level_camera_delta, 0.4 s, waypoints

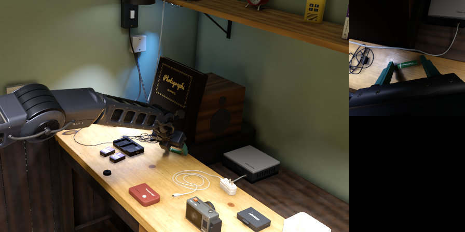R 45 783 1492, 30 79 54, 88 0 -48, 69. Camera 799, 2 40 92, 100 -5 0

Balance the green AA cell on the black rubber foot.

R500500500500500500462
